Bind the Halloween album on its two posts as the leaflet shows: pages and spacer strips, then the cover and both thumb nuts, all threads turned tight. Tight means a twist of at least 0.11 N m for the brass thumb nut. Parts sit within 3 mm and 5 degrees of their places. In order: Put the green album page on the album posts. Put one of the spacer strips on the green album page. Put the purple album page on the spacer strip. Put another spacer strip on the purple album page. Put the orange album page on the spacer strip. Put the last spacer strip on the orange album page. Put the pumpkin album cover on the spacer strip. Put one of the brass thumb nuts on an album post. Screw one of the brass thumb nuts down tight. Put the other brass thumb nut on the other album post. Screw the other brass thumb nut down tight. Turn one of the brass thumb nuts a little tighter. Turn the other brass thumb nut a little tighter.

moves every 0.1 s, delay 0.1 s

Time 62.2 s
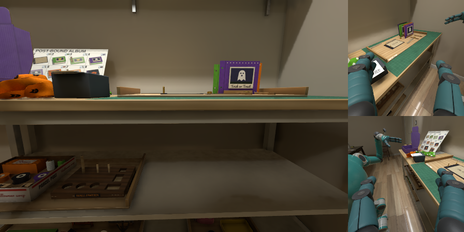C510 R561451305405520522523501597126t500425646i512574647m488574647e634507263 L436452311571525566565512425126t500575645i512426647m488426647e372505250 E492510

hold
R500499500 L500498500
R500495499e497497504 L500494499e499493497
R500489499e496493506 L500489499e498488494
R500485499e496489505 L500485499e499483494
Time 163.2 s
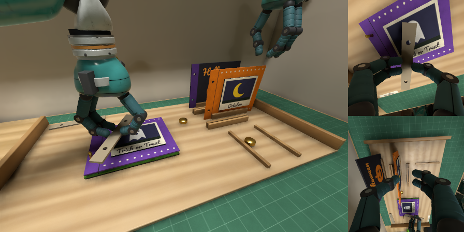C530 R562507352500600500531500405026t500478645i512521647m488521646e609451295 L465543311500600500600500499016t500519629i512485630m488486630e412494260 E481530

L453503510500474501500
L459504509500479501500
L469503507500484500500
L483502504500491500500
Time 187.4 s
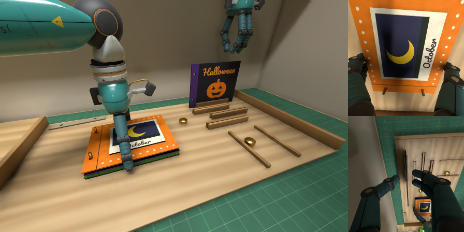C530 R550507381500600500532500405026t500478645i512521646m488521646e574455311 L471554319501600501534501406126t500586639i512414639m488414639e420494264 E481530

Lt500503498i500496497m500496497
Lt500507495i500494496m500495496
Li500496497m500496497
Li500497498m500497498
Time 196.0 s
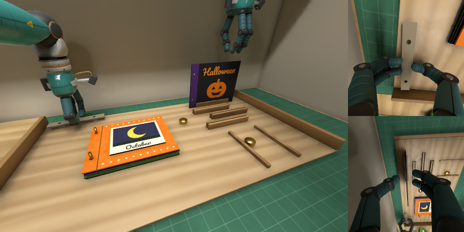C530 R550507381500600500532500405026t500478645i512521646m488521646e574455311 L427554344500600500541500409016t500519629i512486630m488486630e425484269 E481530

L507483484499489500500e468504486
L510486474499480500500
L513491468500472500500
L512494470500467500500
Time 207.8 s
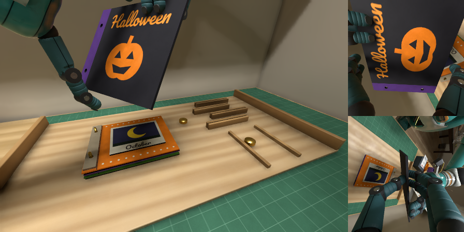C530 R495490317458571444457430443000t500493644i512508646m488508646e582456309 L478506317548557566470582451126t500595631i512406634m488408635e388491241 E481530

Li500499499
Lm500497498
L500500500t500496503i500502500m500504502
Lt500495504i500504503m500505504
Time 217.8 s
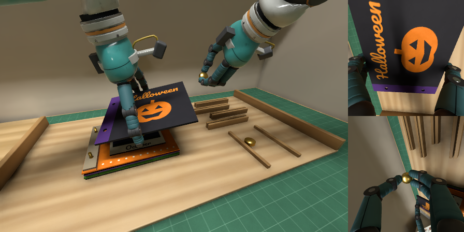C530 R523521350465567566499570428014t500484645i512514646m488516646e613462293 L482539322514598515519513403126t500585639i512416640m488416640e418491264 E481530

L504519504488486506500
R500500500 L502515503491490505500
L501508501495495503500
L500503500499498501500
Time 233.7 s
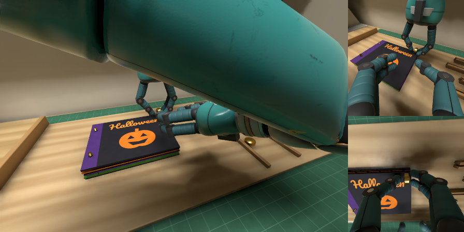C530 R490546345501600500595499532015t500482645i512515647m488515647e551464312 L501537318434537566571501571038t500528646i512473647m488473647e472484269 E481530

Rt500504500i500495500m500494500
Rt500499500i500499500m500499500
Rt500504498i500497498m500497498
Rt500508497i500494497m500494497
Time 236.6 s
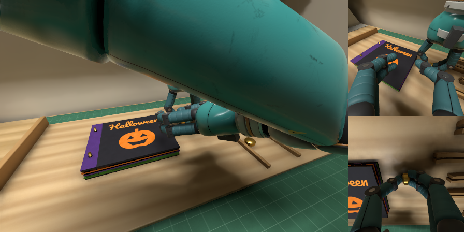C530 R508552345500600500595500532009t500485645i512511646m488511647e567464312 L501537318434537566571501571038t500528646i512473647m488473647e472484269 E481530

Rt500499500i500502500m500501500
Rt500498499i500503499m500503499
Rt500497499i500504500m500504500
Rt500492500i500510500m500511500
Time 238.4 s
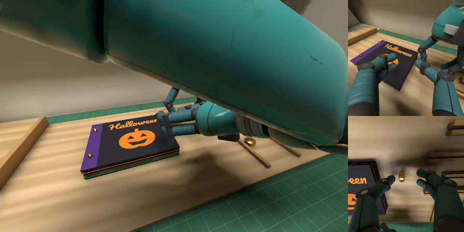C530 R511550346500600500595500532045t500468646i512530646m488531646e570462312 L501537318434537566571501571038t500528646i512473647m488473647e472484269 E481530

R506500502
R505500502
R505501502
R505501502
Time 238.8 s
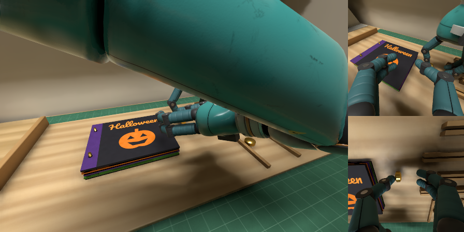C530 R513550347500600500595500532046t500468646i512530646m488531646e571462311 L501537318434537566571501571038t500528646i512473647m488473647e472484269 E481530

R505500502
R505500502
R504497501
R501492501
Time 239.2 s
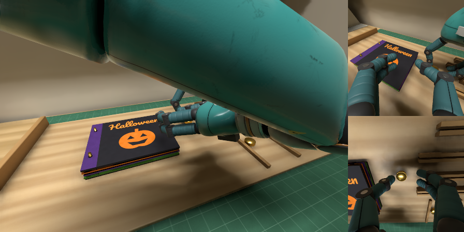C530 R515550347500600500595500532046t500468646i512530646m488531646e573462311 L501537318434537566571501571038t500528646i512473647m488473647e472485269 E481530

R498486500
R496481498
R496484498
R497492499
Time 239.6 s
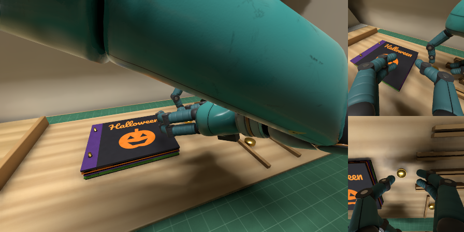C530 R514543347500600500595500532046t500468646i512530646m488531646e573458311 L501537318434537566571501571038t500528646i512473647m488473647e472484269 E481530

hold
hold
hold
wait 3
R498511499 L500512501e505503498
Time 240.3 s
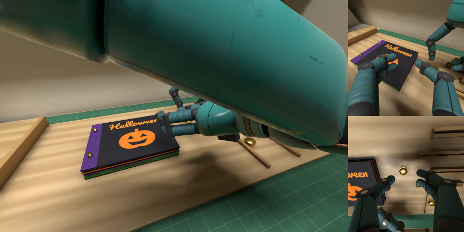C530 R514542347500600500595500532046t500468646i512530646m488531646e573458311 L501537318434537566571501571038t500528646i512473647m488473647e472484269 E481530

R496522498500501500500 L499522502e509505496
R496523497 L499522502e509505496
R497516499 L500515501500500499500e507503497
R499513499 L500511500e505502498
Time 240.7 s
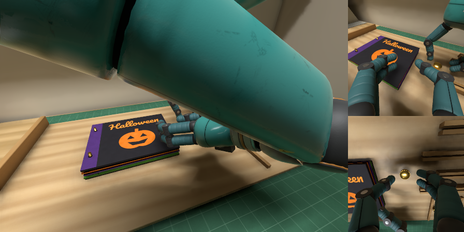C530 R512550346500600500595500532046t500468646i512530646m488531646e571463312 L500545319434537566571500571038t500528646i512473647m488473647e475486268 E481530

R500510499 L500508500e505501498
R500505500 L500505500e503500499
Ri500501501
hold
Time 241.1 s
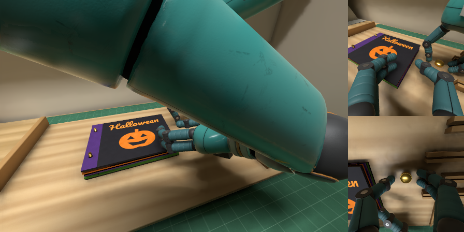C530 R512553346500600500595500532046t500468646i512530646m488531646e570464312 L500547319434537566571500571037t500528646i512473647m488473646e477486267 E481530

hold
Rt500505500i500496500m500496500
hold
Rt500505500m500495500
Rt500505500i500496500m500496500
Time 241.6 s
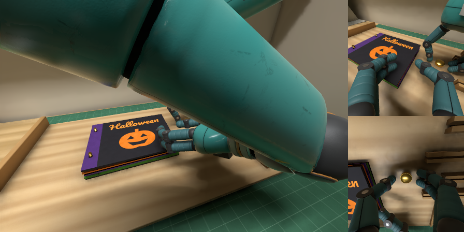C530 R512553346500600500595500532041t500471646i512529646m488528646e570464312 L500547319434537566571501571037t500528646i512473647m488473646e477486267 E481530

Rt500505500i500496500m500496500 Lm500499501
Rt500505500m500496500
Rt500506500i500496501m500496501
Ri500496501m500496501
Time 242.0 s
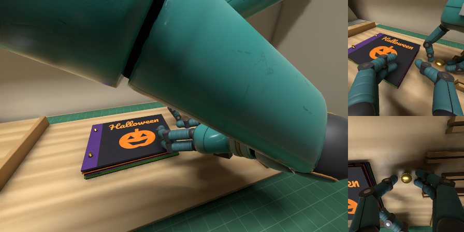C530 R512553346500600500595500532033t500475646i512527646m488523646e570464312 L500547319434537566571501571037t500528646i512473647m488473646e477486267 E481530

Rt500506500i500496500m500495500
Rt500506500i500495500m500494500
R500503500t500506500i500495500m500494500 Lm500499501
Rt500506500i500495500m500495500
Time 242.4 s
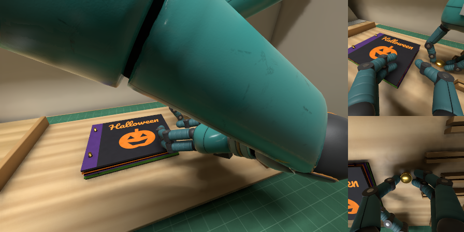C530 R512553346500600500595500532022t500481646i512523647m488518647e570464312 L500547319434537566571501571037t500528646i512473647m488473646e477486267 E481530

Rt500501500i500495500m500499500 Lm500498501
Ri500495500
Ri500495500
Rt500501499i500495500
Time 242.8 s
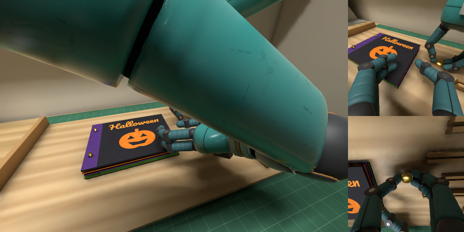C530 R512553346500600500595500532019t500482646i512517647m488517647e570464312 L500547319434537566571501571037t500528646i512473647m488473647e477486267 E481530

Rt500512496i500494498m500492497
Rt500522490i500487494m500484493
Rt500529485i500481491m500478490
Rt500527486 L500504500m500498501
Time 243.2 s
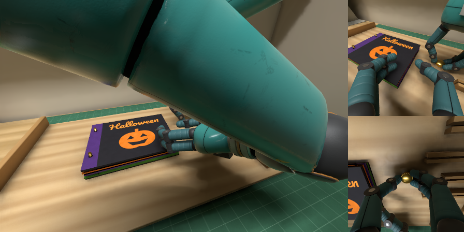C530 R512553346500600500595500532015t500484645i512516646m488516646e570464312 L500547319434537566571501571038t500528646i512473647m488473647e477486267 E481530

R500499500i500481492
R500494500
R500486500500499500500
R499478499500497500500
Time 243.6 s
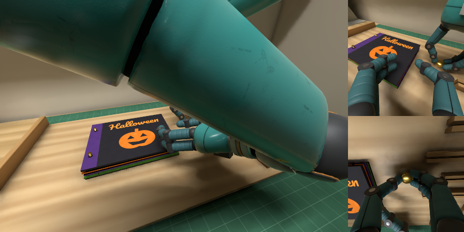C530 R512551346500600500595500532014t500485645i512516646m488516646e571462312 L500547319434537566571501571038t500528646i512473647m488473647e477486267 E481530

R492478494500488500500
R481482487500473500500e491488500
R474488481499462501500e485492501
R472490479499459501500
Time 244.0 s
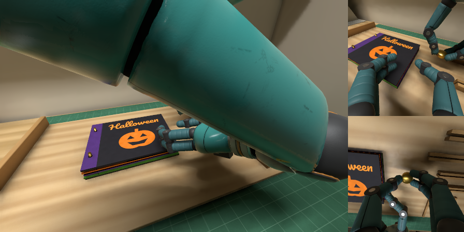C530 R507542342500600500582500558014t500485645i512516646m488516646e568458312 L500547319434537566571501571038t500528646i512473647m488473647e477486267 E481530

R473491479500459500500 L500504500500500499500
R473492480500459500500 Lm500498500
R473493480500459501500
R474495480499460501500
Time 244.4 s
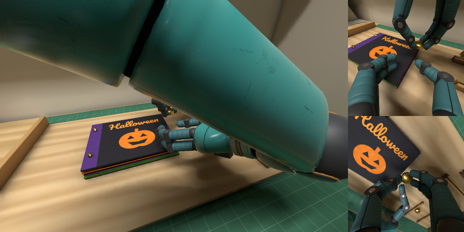C530 R494538333500600500532500595014t500485645i512516646m488516646e561457312 L500547319434537566571500571038t500528646i512473647m488473647e477486267 E481530

R474495480499459501500
R475497482500459501500 Lm500499501
R474498481500458501500e478500498
R475501481500459500500e476500497
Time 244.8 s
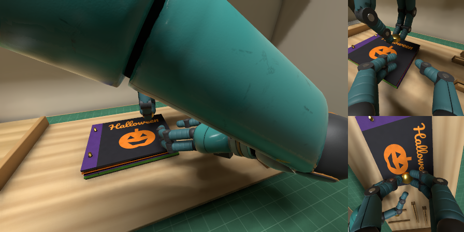C530 R483537324500600500470500595014t500485645i512516646m488516646e552458311 L500547319434537566571500571038t500528646i512473647m488472646e477486267 E481530

R475503480500459500500
R474506479500460501500 Lm500499501
R474508478499460501500
R474510477499459501500
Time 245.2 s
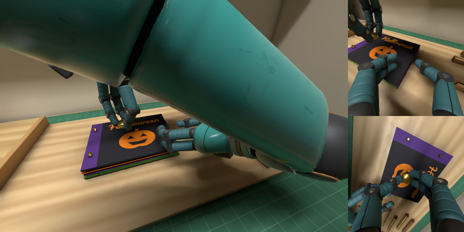C530 R471538315500600500420500560014t500485645i512516646m488516646e541461310 L500547319434537566571500571038t500528646i512473647m488473647e477486267 E481530

R476510479500462501500
R481509483500469501500
R487506489500480500500
R494503496500491500500
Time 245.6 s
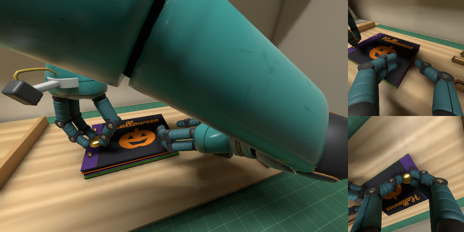C530 R461542306500600500401500512014t500485645i512516646m488516646e532464307 L500547319434537566571500571038t500528646i512473647m488473647e477486267 E481530

Lm500499500
hold
R500500500
R500500500
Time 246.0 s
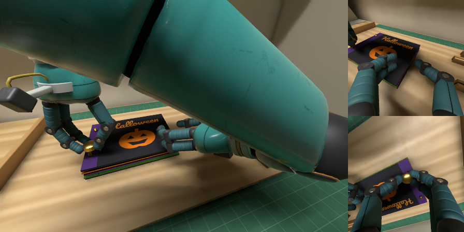C530 R461542306500600500400500508014t500485645i512516646m488516646e532464307 L500547319434536566571500571038t500528646i512473647m488473647e477486267 E481530

Lm500500501
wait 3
R498492504t500525487i500480491m500478490
R497486506500499500500
R497489505
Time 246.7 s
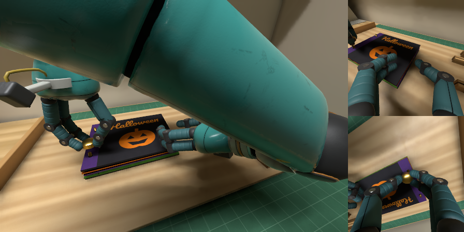C530 R460539307500600500400500507014t500485645i512515646m488515646e532463307 L500547319434537566571501571038t500528646i512473647m488473647e477486267 E481530

hold
R500500500
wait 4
Lm500499500
hold
hold
R499506496
